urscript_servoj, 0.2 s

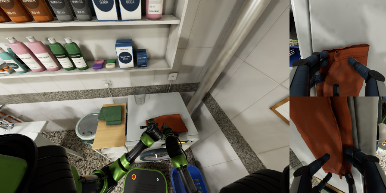R joints -22 -28 125 -26 -30 -142, 433 -109 906, 47 18 -86, -88 1 -48, 37, tips 0 -28 145, 12 26 147, -12 26 146. L joints -45 -3 113 -39 -78 -126, 441 -19 910, 18 -2 -98, 97 19 17, 49, tips 0 34 145, 12 -32 146, -12 -32 147. Torso joints 670. Base. Head 5 48. Camera 109 6 1674, 67 6 -74, 9 -100 0
servoj([-0.3772, -0.4969, 2.1788, -0.4538, -0.5254, -2.4855]) # right
rq_move(181) # right
set_thumb([0.000, -0.028, 0.145]) # right
set_index([0.012, 0.026, 0.147]) # right
set_middle([-0.012, 0.026, 0.146]) # right
servoj([-0.7816, -0.0477, 1.9689, -0.6788, -1.3550, -2.1978]) # left
rq_move(156) # left
set_thumb([0.000, 0.034, 0.145]) # left
set_index([0.012, -0.032, 0.146]) # left
set_middle([-0.012, -0.032, 0.147]) # left
set_torso([0.670])
set_base([0.000, 0.000, 0.0000])
set_head([0.0857, 0.8390])

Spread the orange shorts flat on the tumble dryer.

servoj([-0.3758, -0.4968, 2.1739, -0.4550, -0.5197, -2.4827]) # right
rq_move(177) # right
set_thumb([0.000, -0.027, 0.145]) # right
set_index([0.012, 0.030, 0.149]) # right
set_middle([-0.012, 0.027, 0.147]) # right
servoj([-0.7560, -0.0154, 1.9895, -0.6335, -1.4071, -2.2567]) # left
rq_move(157) # left
set_base([0.000, 0.000, -0.0001])
